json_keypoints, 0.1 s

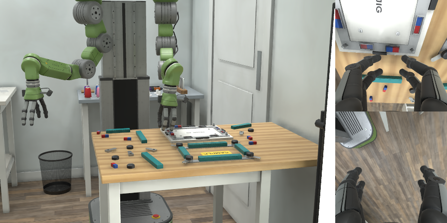R 306 -464 73, 0 0 -100, 92 -38 -1, 126, tips 18 -74 147, 18 74 147, -18 74 147, -18 -74 147. L 516 98 58, 1 -12 -99, 100 5 0, 45, tips 18 30 147, 18 -30 147, -18 -28 146, -18 28 147. Base. Camera 2313 -312 509, -95 22 -20, 23 97 0
{"right": {"points": [306.9, -464.4, 193.4, 239.0, -435.8, 73.8, 374.0, -491.8, 73.1], "thumb": [18.4, -73.8, 146.7], "index": [18.4, 73.7, 146.7], "middle": [-18.4, 73.7, 146.7], "ring": [-18.4, -73.7, 146.7]}, "left": {"points": [515.1, 112.0, 177.4, 548.5, 99.4, 58.4, 484.1, 96.4, 58.1], "thumb": [18.3, 30.2, 147.1], "index": [18.4, -30.3, 147.0], "middle": [-18.4, -27.5, 146.4], "ring": [-18.4, 28.2, 146.8]}, "base": [0.0, 0.0, 0.000]}

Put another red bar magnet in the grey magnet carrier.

{"right": {"points": [306.7, -464.6, 193.4, 238.9, -436.0, 73.8, 373.8, -492.0, 73.0], "middle": [-18.4, 73.6, 146.7]}, "left": {"points": [501.5, 73.6, 185.6, 537.4, 68.0, 66.6, 473.7, 50.2, 66.6], "thumb": [18.3, 31.3, 147.0], "index": [18.4, -30.5, 146.9], "middle": [-18.4, -30.5, 146.4], "ring": [-18.4, 30.4, 147.1]}}
